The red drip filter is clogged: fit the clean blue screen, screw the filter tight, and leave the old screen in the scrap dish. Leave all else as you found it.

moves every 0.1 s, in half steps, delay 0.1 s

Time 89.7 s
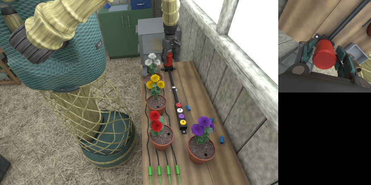C545 R537646468500600500415500447066e511504387

R500500500500392498500
R500500500502394498500
R500502500500394500500
R500500500500394500500
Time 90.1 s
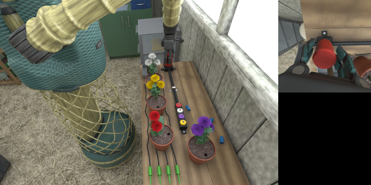C545 R537646468500600500489500401066e516515376

R500500500500394500500
R500500500500394500500
R500500500500394500500
R500500500502394498500e505524482
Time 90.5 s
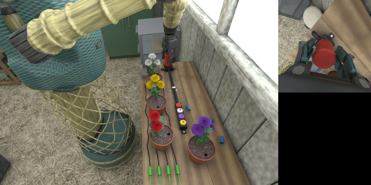C545 R537647468500600500556500417066e518522371

R498500502502394500500
R500498502500394500500
R500500500500396498500
R500500500500398498500
